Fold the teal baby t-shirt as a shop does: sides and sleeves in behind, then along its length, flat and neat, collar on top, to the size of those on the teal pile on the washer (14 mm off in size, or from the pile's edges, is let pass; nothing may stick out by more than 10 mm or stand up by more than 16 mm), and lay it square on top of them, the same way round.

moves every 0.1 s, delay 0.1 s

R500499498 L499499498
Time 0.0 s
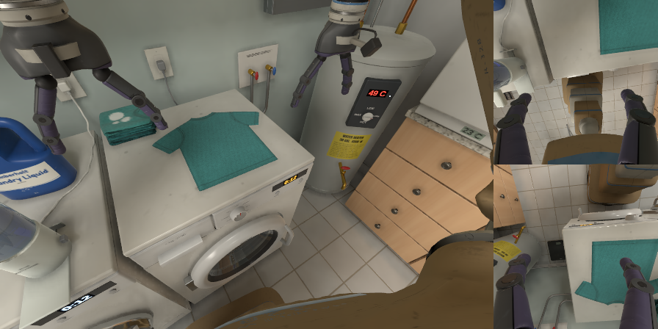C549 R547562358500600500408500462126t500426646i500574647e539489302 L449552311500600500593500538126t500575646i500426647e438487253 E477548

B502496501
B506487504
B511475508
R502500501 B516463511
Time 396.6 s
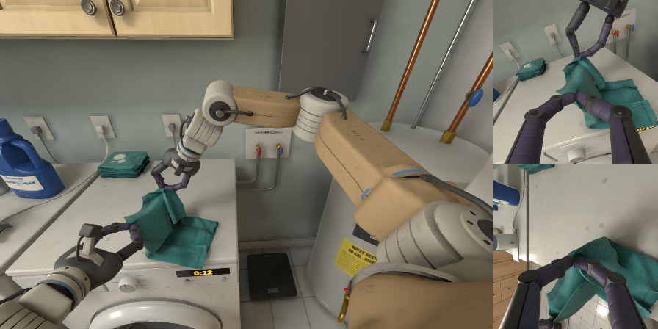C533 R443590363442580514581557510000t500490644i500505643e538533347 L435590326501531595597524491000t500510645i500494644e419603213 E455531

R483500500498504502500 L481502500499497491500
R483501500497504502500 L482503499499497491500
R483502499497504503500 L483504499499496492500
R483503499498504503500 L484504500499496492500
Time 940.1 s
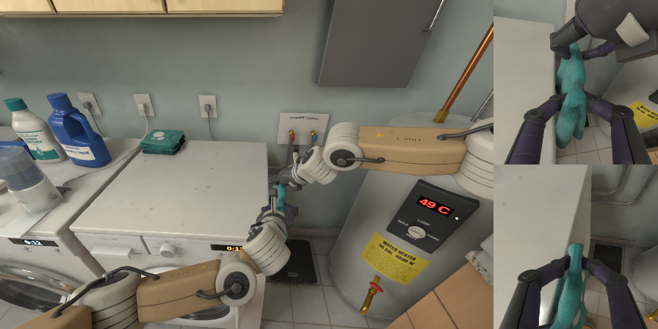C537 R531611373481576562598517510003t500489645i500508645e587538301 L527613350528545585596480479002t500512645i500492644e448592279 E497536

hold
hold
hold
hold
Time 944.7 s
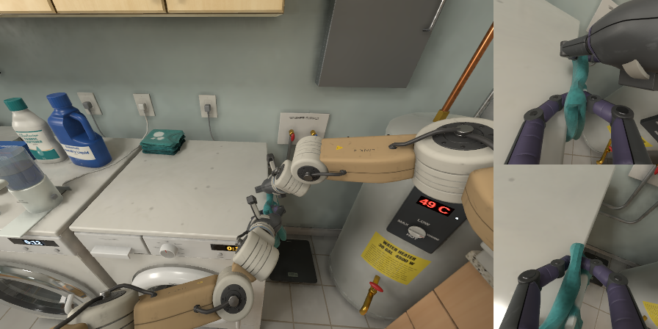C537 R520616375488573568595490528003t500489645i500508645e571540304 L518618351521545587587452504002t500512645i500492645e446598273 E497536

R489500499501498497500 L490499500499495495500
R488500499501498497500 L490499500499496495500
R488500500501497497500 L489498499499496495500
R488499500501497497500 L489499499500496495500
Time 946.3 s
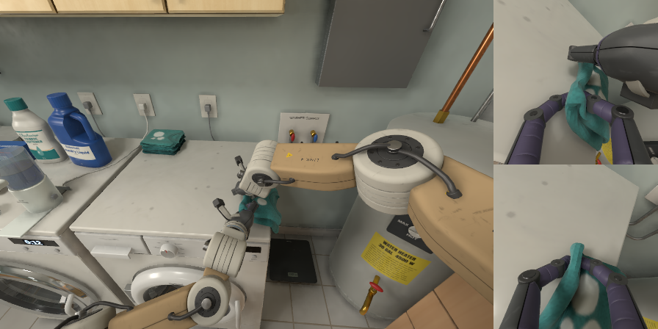C537 R501617377490571569591478536003t500489645i500508645e551543301 L500618353516546587576438519002t500512645i500492645e438603269 E497536

R493499499
L497498499
hold
hold
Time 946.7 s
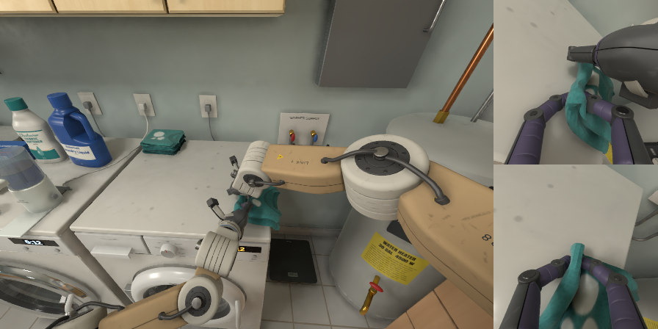C537 R498617377490572569591478536003t500489645i500508645e547545300 L497618353516546587576438519002t500512645i500492645e435603269 E497536

hold
hold
R501498499 L501499498
R502498499 L502499498
hold
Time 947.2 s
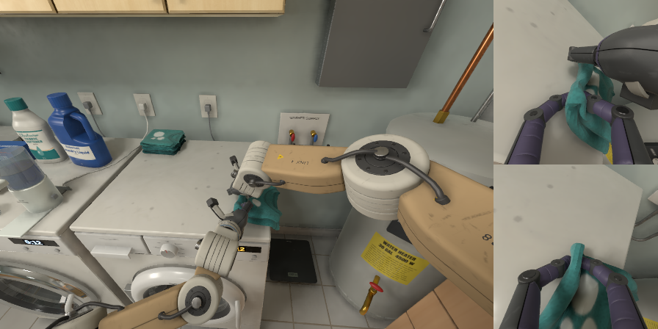C537 R498617377490571569591478536003t500489645i500508645e547545300 L497618353516546587576438519002t500512645i500492645e435603269 E497536

L501498499
hold
hold
B500501500
B501509500
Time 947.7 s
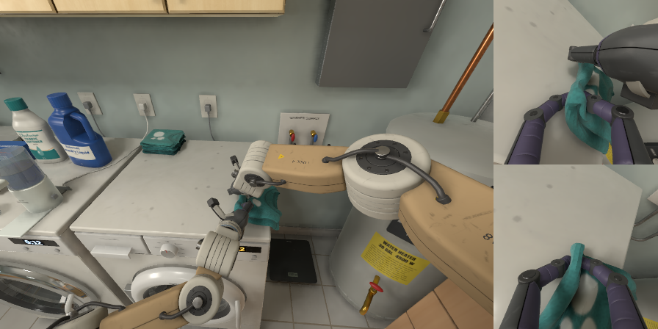C537 R498617377490571569591478536003t500489645i500508645e547544300 L497618353516546587576438519002t500512645i500492645e435603269 E497536

B503523500
L497499498500500499500 B505538500
B507549500
B508553500
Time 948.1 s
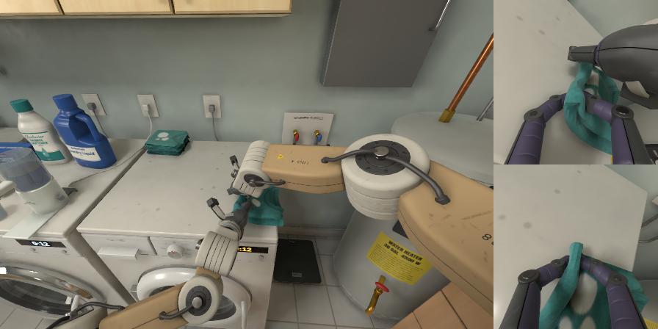C537 R497617377490571569591478536003t500489645i500508645e543545300 L496618353516546588576438519002t500512645i500492645e431604269 E497536

L501498499 B507551500
B506543500
R503498498500500500500 B504530500
hold
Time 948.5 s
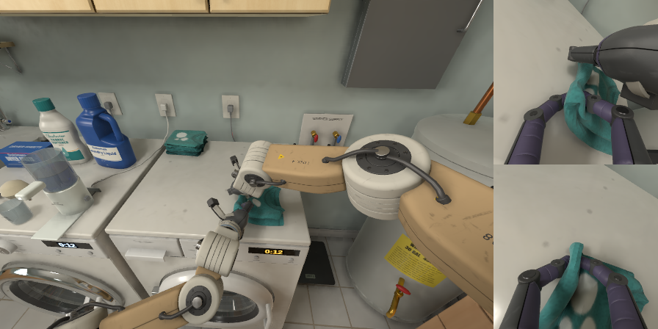C537 R499617377490572569591478536003t500489645i500508645e548544300 L498618353516546587575437519002t500512645i500492645e435604269 E497536

R505498499
hold
hold
hold
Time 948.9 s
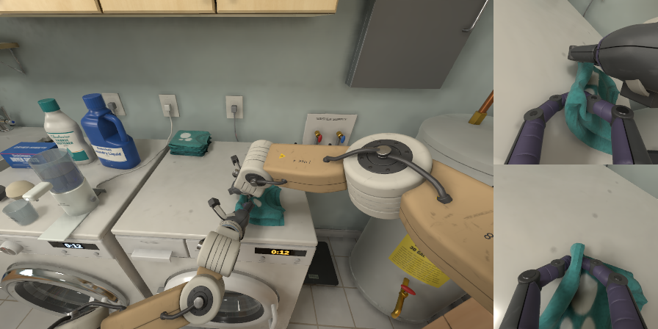C537 R498617377490572569591478536003t500489645i500508645e547545300 L497618353516546587576438519002t500512645i500492645e434604269 E497536

hold
hold
hold
hold
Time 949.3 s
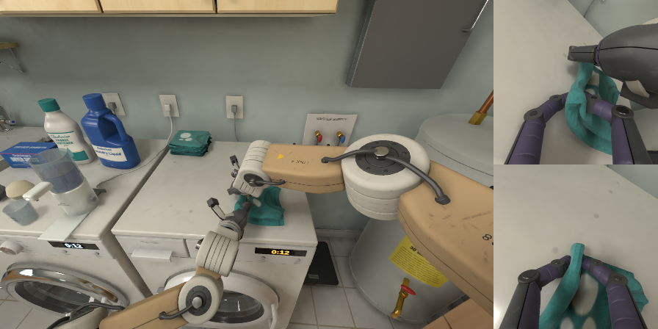C537 R498617377490572569591478536003t500489645i500508645e547545300 L497618353516546587576437519002t500512645i500492645e435604269 E497536

hold
hold
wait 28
R499498498499500503500 L500498498500502503500
R498497497499501506500t500512494i500483491 L499497498500504508500t500488495i500517492
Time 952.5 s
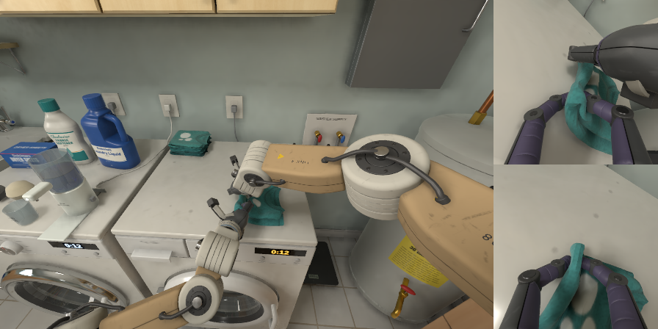C537 R498617377490572569591478536003t500489645i500508645e548544300 L497618353516546587576438519002t500512645i500492645e435603269 E497536

R498497497499501508500t500502499i500497498 L498497498500507512500t500498499i500503498
R498498497499501508500t500493501i500509502 L496499499500508514500t500507501i500491501
R497499498498501508500t500491501i500512502 L495500500500509515500t500509501i500488502
R497498498498501508500t500491501i500512502 L496499500499509516500t500508501i500488502
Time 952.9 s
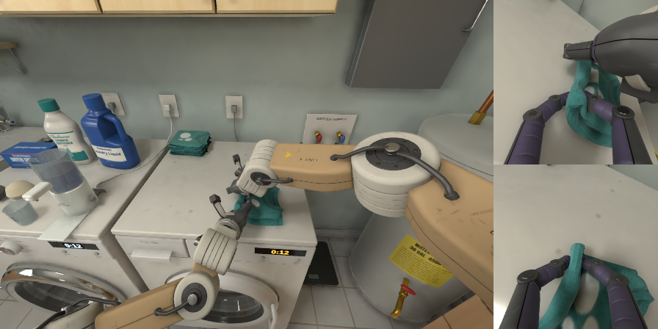C537 R497617376484571568593487535008t500486645i500511645e551544301 L496618353516548586586450512007t500514645i500490645e432602271 E497536

R496498498498501508500i500507501 L495499500499509516500
R496498498498501507500t500499500i500503500 L495499500499510516500i500497500e490496504
R495499498498501507500 L494499500500510516500
R495499498499501508500 L493498501500509515500
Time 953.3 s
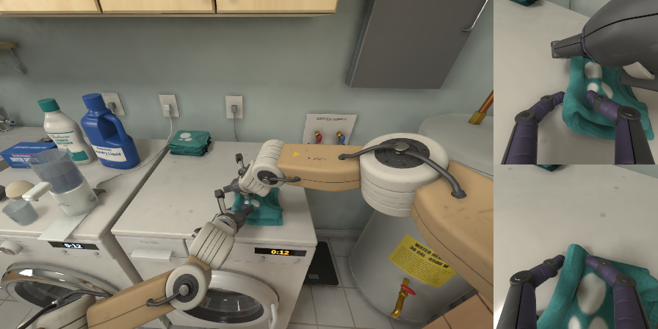C537 R495617376478571566594499533027t500478646i500521647e554545302 L494619353516553584596471500026t500522646i500478647e428600273 E497536

R496499499499501508500 L494498500499508514500
R497498499499501507500i500499500 L495497500499508513500
R496498499499500505500 L496497500500506509500
R496497499 L496496500500503505500
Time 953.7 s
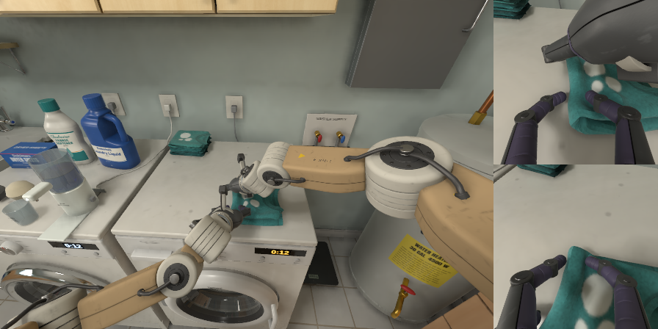C537 R493617376471570565594510532026t500478646i500521647e558547303 L491619354515556581599493487026t500522646i500479647e425599275 E497536

R497493499 L497492499
R499486498 L499486499
R504479498 L502479499
R510475499 L507475497
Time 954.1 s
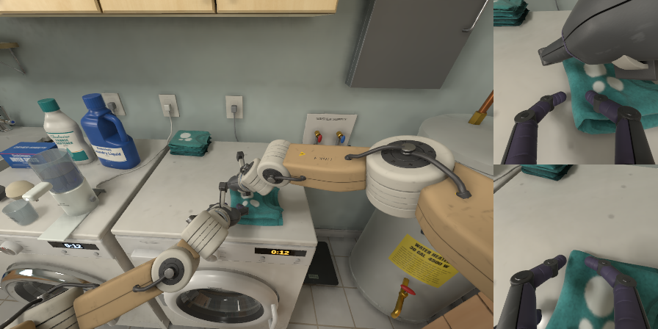C537 R492613376469569565594511532026t500478646i500521647e558544303 L490615354515557581599496485026t500522646i500479647e426598275 E497536

R518480499497501501500 L511480491500501501500
R524487500494503503500 L513488485
R527491501493503504500 L513493482499501502500
R527492501494503504500 L514494482499501502500
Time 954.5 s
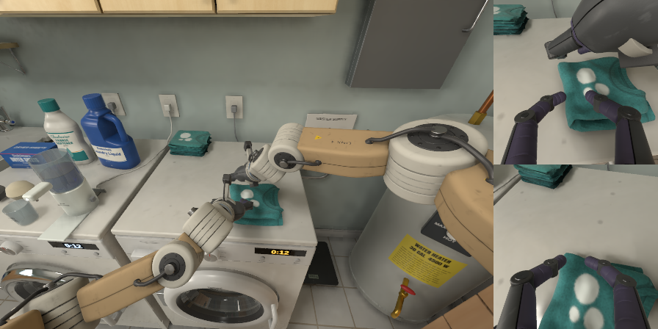C537 R498607376469571563594514530026t500478646i500521647e564540303 L494609351515557581599497484026t500522646i500479647e427595278 E497536

R527492500494503504500 L514493481499501502500
R526492500493503504500 L514493481498501502500
R526492501493503504500 L514493481
R528492501493503504500 L514493481499501502500
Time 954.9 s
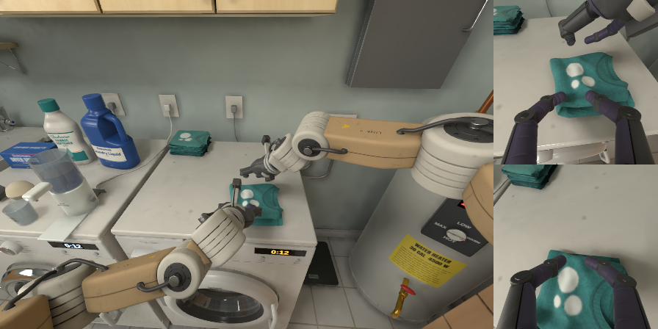C537 R510604377467575557594523523026t500478646i500521647e576537303 L500606343514559579598499483026t500522646i500479647e430590283 E497536

R528492501493503504500 L514493482499502502500
R525492500494503503500 L513494483
R515494500496502502500 L507496488499501501500
L502497494
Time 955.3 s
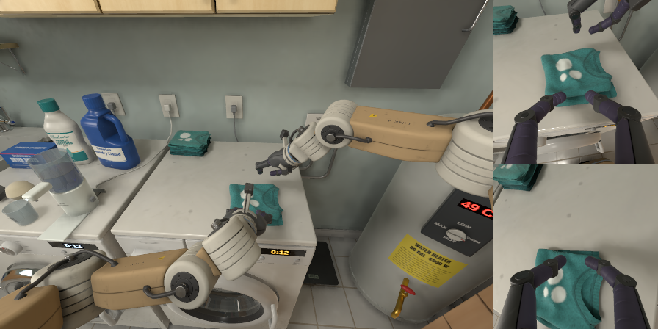C537 R521601377466578552594530517026t500478646i500521647e583536302 L505604336515560579598501481026t500522646i500479647e433587285 E497536

hold
hold
L499499499
hold
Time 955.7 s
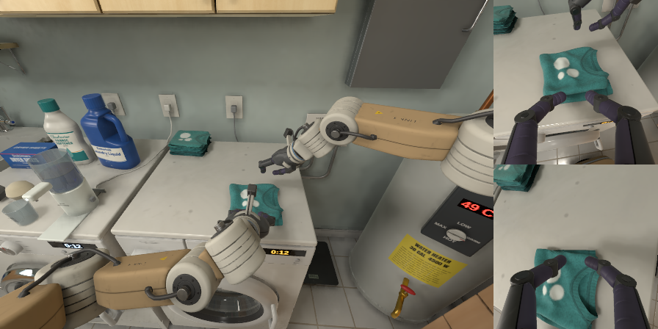C537 R521601377465579551594531516026t500478646i500521647e583536302 L506604336514560578598502480026t500522646i500479647e434587285 E497536

R499499498 L499499499
R498499498 L498499499
hold
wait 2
R513499495501502505500t500499500i500501500 L499501516500498500500t500502500i500498500
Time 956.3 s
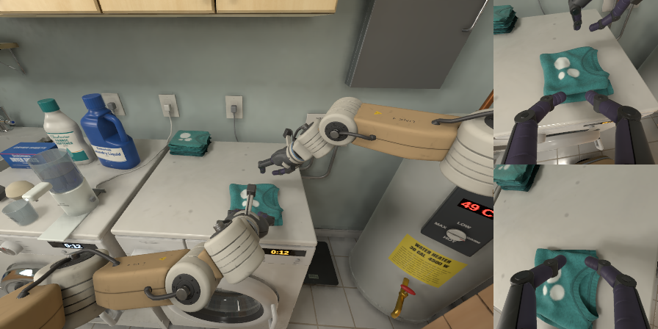C537 R521601377465579551594531516026t500478646i500521647e583536302 L505604336514561578598502480026t500522646i500479647e433587285 E497536

R526499491501503511500 L498503533501496499500t500504500i500496500
R533499488501503514500 L499504538501496499500t500504500i500496500
R531499488501502515500t500499500i500501500 L499504536501496500500t500505500i500495500
R527499488502502515500i500501500 L498505534501496500500
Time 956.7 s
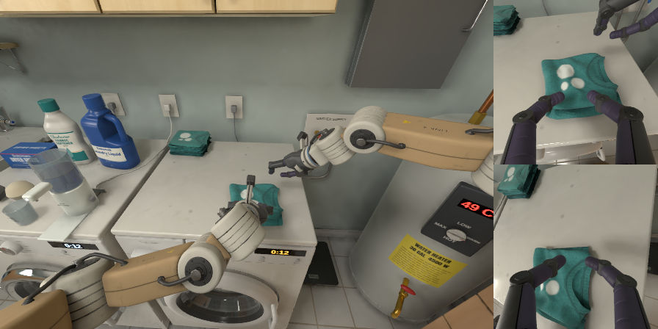C537 R529602375458573553590542513027t500478646i500521647e597539298 L505606347511560579599501485033t500525646i500476647e437590283 E497536

R522500489502503515500t500499500i500501500 L498505532502496499500t500504500i500495500
R516500489501503514500i500501500 L498505527502496499500
R512500490501503514500i500501500 L497505523501496499500t500504500i500496500e512494502
R508500490502502514500 L498505519501496499500i500497500
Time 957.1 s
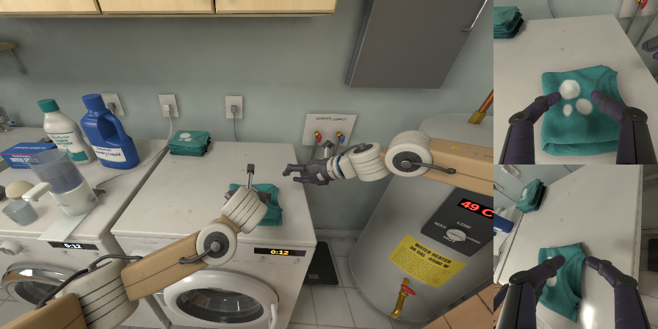C537 R539602370445560558578561510029t500477646i500523647e616548287 L504609362506560580600501492044t500530646i500470647e444589282 E497536

R505500490502502514500 L498506516502496499500t500504500i500496500
R503501488501503515500 L499506511502496499500t500503500
R502502486501503515500t500499500i500501500 L499506506501496500500
R500503483502503515500 L500506501
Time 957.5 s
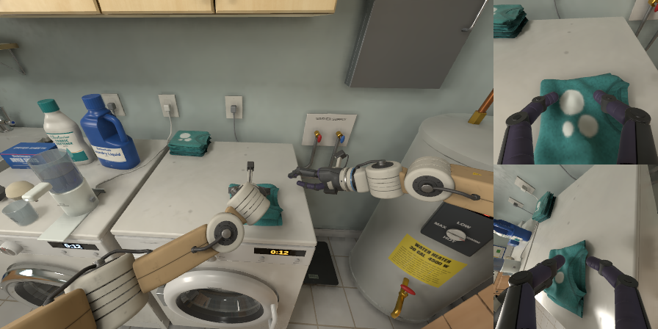C537 R541602366437547561565576509030t500476646i500523647e622555280 L504612368502558581600501498051t500535646i500466647e448587283 E497536

R499503481502503514500t500499500 L499507499i500499500
R498504480502503514500 L498508499
R497504478502503514500t500499500i500501500 L498509499
R496504477502503515500 L499508498
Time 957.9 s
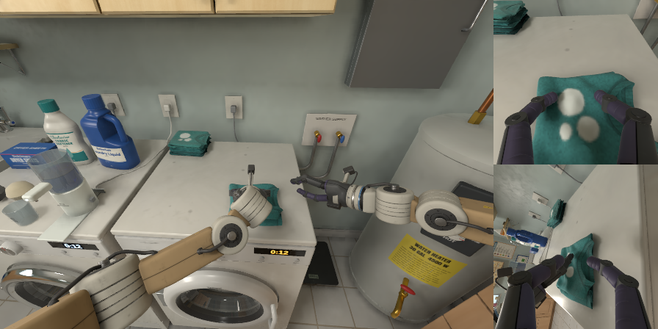C537 R541604358431532565548587508032t500475646i500524647e626563273 L504616369500558581600501499053t500535646i500466647e449588282 E497536

R495505476502503515500 L499506498
R494506473502503515500 L499506499
R494505475502502513500 L499505499
R495503484501501509500
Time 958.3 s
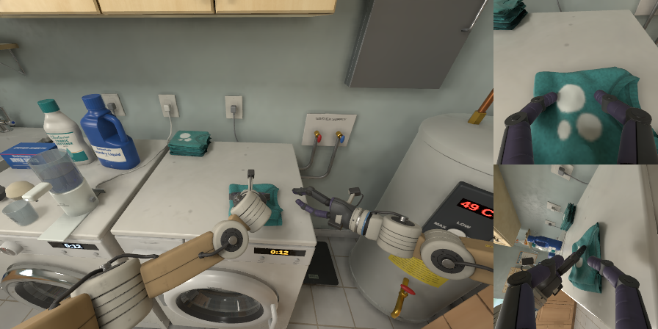C537 R539606350430518569532594509033t500475646i500525647e628569269 L504619369500558581600501499053t500535646i500465647e449588281 E497536

R497501493501501504500
R498499498
hold
hold
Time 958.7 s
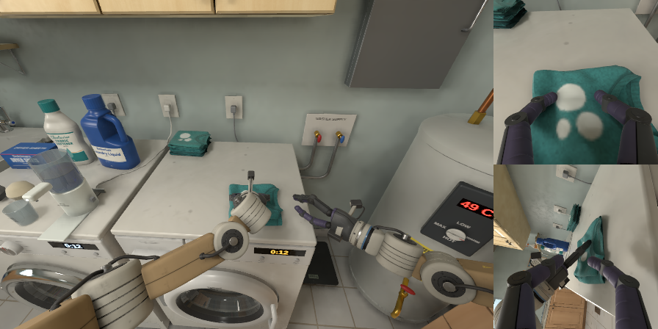C537 R539607346430512570525596509033t500475646i500525647e627572267 L504620369500558581600501499053t500535646i500465647e450589281 E497536

L499500498t500501500
L499501498
L499502499
hold
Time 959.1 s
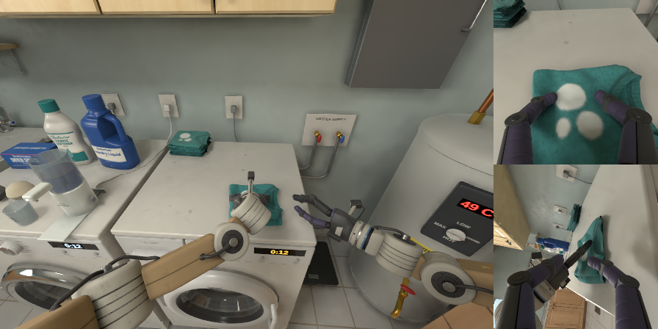C537 R538607346430511570525596509033t500475646i500525647e627573267 L504620369500558581600501499053t500535646i500465647e450589281 E497536

Li500499500
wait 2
L498501501
L498501503500501499500
L497501505500502499500
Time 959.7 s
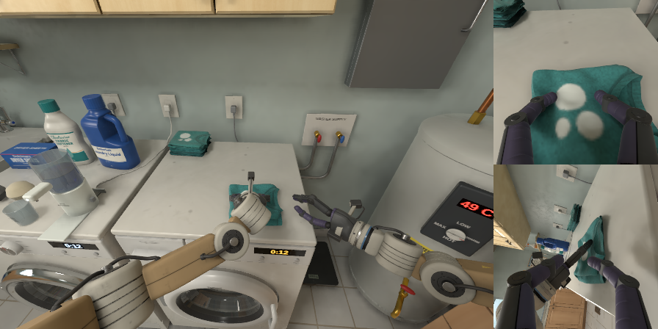C537 R538607346430511570525596509033t500475646i500525647e627573267 L504621370501558581600500498054t500535646i500465646e450589281 E497536

L497501506500502500500
L497501506500502500500
L497501506500503500500
L497502506
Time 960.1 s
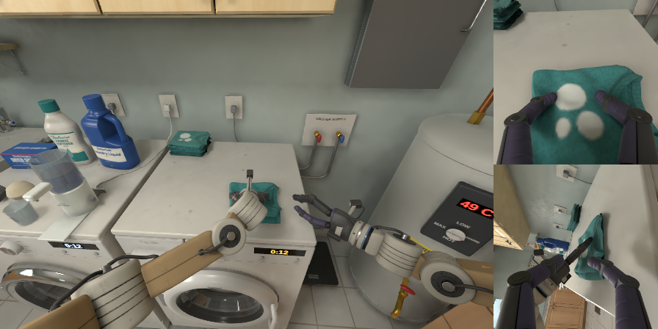C537 R538607346430511570525596509033t500475646i500525647e627573267 L504621372504558582600500495054t500536646i500465646e449589281 E497536

L497502506500502500500
L497502505500502500500
L497502505499502500500
L497502503
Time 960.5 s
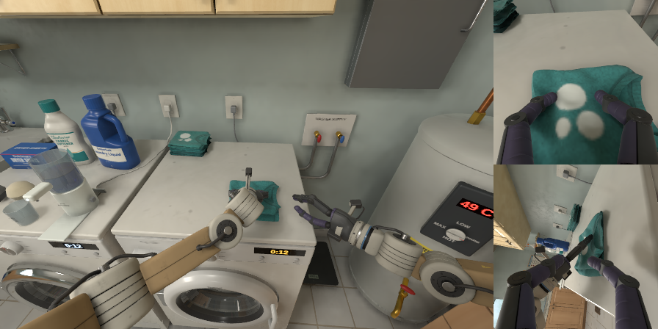C537 R538607346430511570525596509033t500475646i500525647e627573267 L504621375506558581600500492054t500536646i500465646e450588282 E497536

L497502501500501500500i500499501
hold
hold
hold
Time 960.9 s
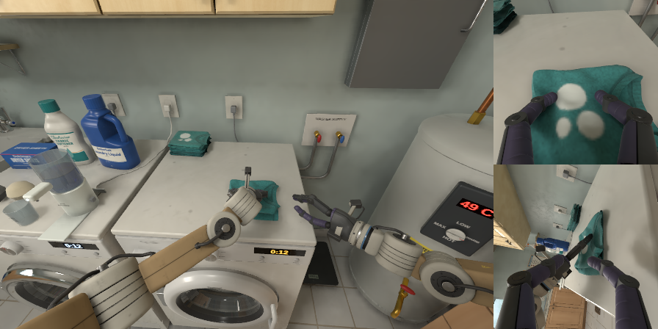C537 R538607346430511570525596509033t500475646i500525647e627573267 L503621375507557582600500491053t500536646i500466647e449588282 E497536

Re500505496
Re500512490
Re500517486
Re498518486 Lt500499500
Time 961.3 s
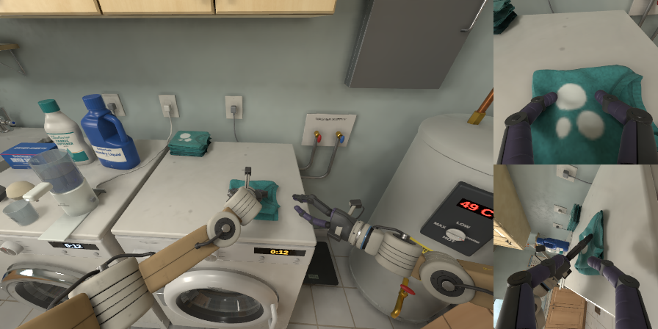C537 R538607346430511570525596509033t500475646i500525647e627577264 L503621375507557582600500491053t500536646i500466647e449588282 E497536

Re497518486
Re496518486
Re494520486
Re492521486 Li500498501
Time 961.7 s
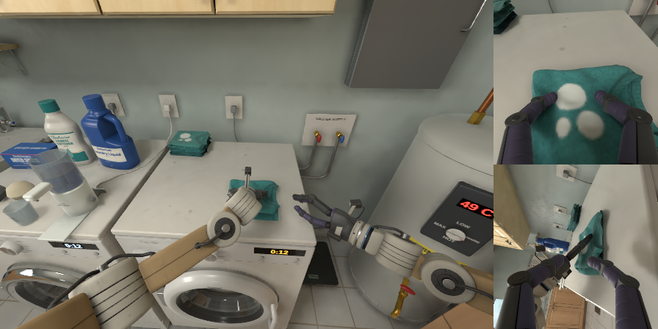C537 R538607346429511570525596509033t500475646i500525647e626582259 L503621375507557582600500491053t500535646i500466647e449588282 E497536

Re490522486
Re488522486
Re485523486
Re482524487
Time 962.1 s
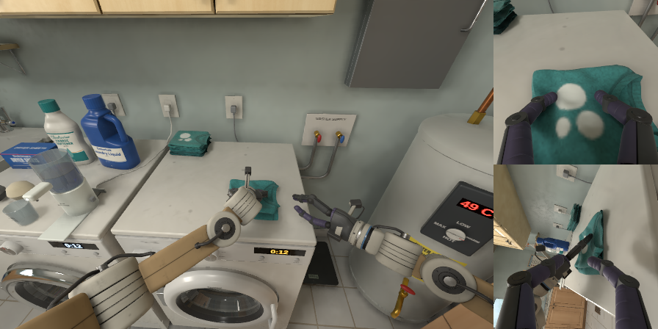C537 R538606346429511570525596509033t500475646i500525647e622591253 L503621375507557582600500491053t500535646i500465647e449588282 E497536

Re479525488 Li500498500
Re482519492
hold
hold
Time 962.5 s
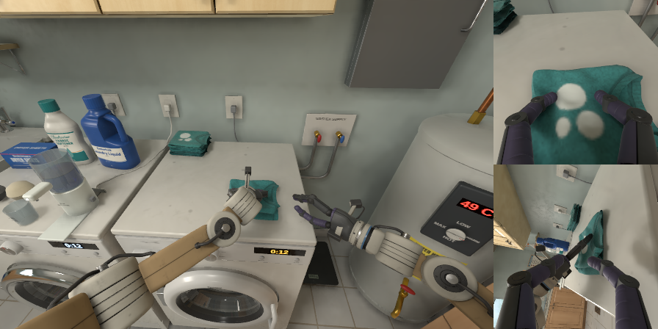C537 R538606346429511570525596509033t500475646i500525647e614601248 L504621375507557582600500491053t500535646i500465647e449588282 E497536

hold
B500498499
B498488494
B495474487
B493463481
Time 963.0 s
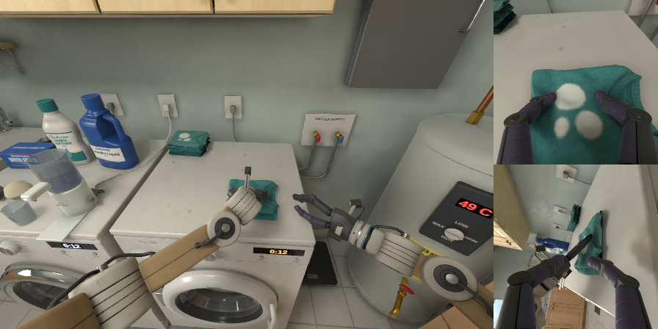C537 R539606346430512570525596509033t500475646i500525647e616601247 L504621375507557582600500491054t500534646i500463647e451588282 E497536

Lt500502500i500502500 B492458479
R502499499 Lt500503500i500503500 B493462481
Li500504500 B495474487
Lt500499501
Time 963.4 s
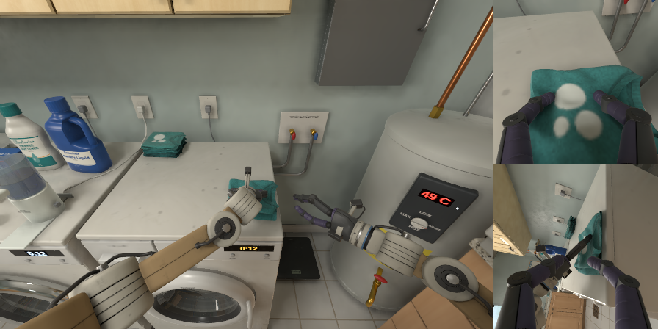C537 R538607346429511570524596509033t500475646i500525647e614601247 L503621375506557582600501492055t500534645i500462647e449588282 E497536

Lt500494500i500508499
Lt500492499i500511498
Li500508499
Li500504500
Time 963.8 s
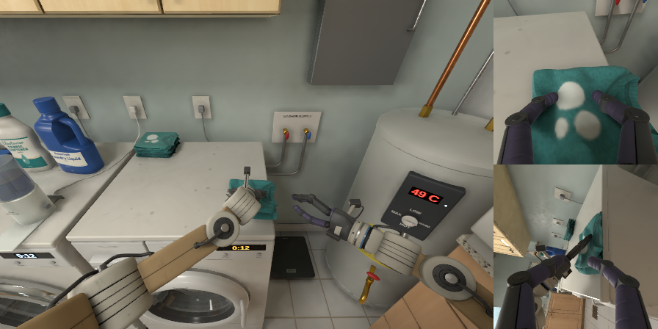C537 R538606346429512570525596509033t500475646i500525647e615601248 L503621376507557582600500491045t500530646i500468646e449588282 E497536

Lt500498500
Li500501501
hold
Li500500501
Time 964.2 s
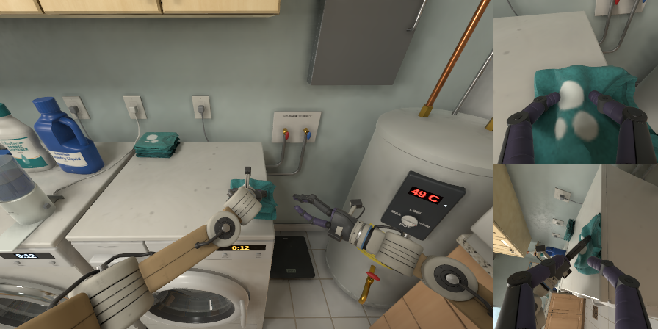C537 R538606346429511570525596509033t500475646i500525647e614601248 L503621375507557582600500491040t500527645i500470646e449588282 E497536

hold
L499499499500500500500t500499501
hold
hold
R499499499 Lt500499500i500501500
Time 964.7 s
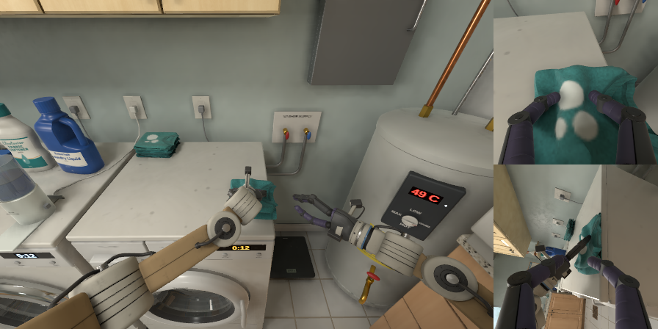C537 R538606346429511570525596509033t500475646i500525647e614601248 L504620375507557582600500491040t500527646i500470647e449588282 E497536

R498503499
R497508499i500501500 L499499499t500503500i500499500
R496510500 Lt500506500i500497500
R496510500t500499500 Lt500507500i500496500
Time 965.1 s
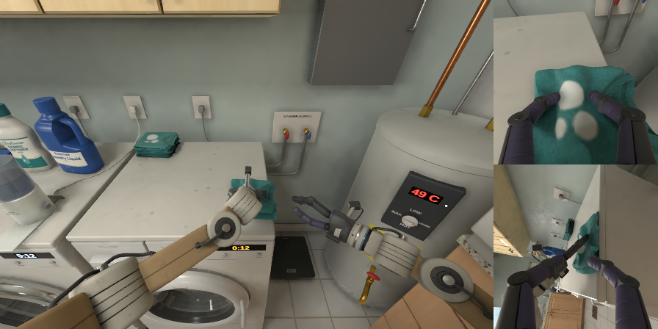C537 R538610346429511570525596509034t500475646i500525647e613602247 L504620375507557582600500491043t500529646i500469647e449588282 E497536

R496510500 Lt500508500i500495500
R496510500 L500499499t500507500i500495500
R495510499 Lt500506500i500495500
R495510499
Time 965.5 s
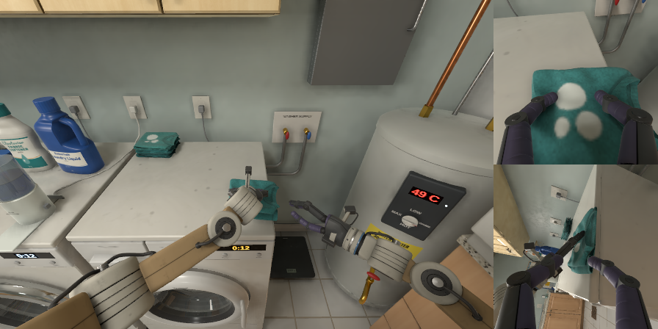C537 R536614347429511570525596510035t500474646i500526647e611603247 L504620375507557582600500491055t500537646i500465646e450588282 E497536

R495510500 Li500497500
R495509501 Lt500501500i500499500
R494509500 Lt500496500i500506500
R493509500 Lt500491499i500512498
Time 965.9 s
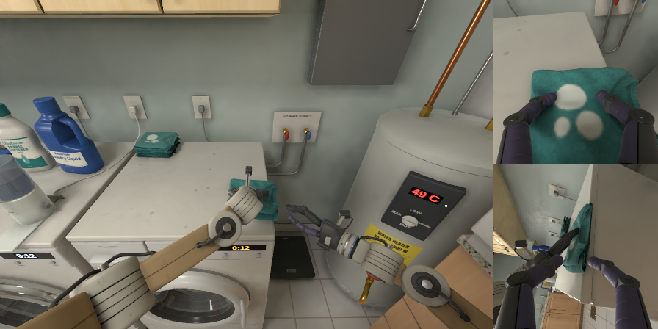C537 R534619347429511570525596509035t500474646i500526647e609605248 L504620375507557582600500491055t500537646i500465646e450588282 E497536

R493509500 Lt500489498i500515497
R494508500 Lt500492499i500510498
R495504499 Li500505500
Lt500498501i500501501
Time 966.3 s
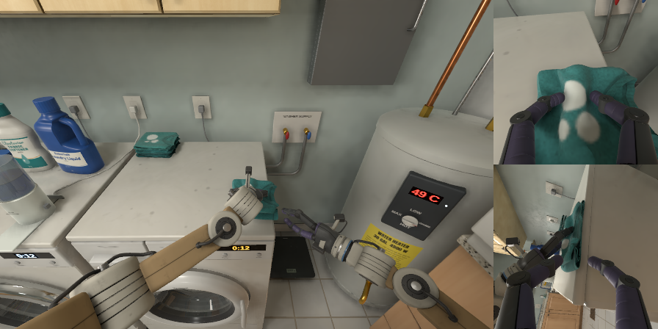C537 R532623347429511570525596509035t500474646i500526647e606606248 L504620375507558582600500491033t500527645i500477644e450588282 E497536

R499499499
Li500500501
Li500500501
Li500499501
L498499499t500502501i500497501
L497499499t500507501i500491501
L495499499t500510500i500487500
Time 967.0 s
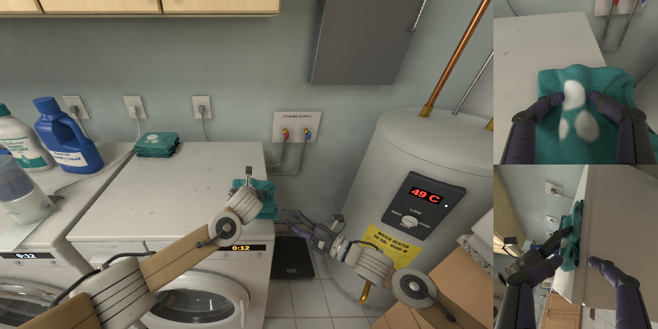C537 R532623348429511570525596509035t500474646i500526647e606606248 L504620375507557582600500491036t500528646i500475646e449588282 E497536

L495499499t500509500i500488500
L496499499t500507500i500490500
L496499499t500505500i500493500
Lt500504500i500494501
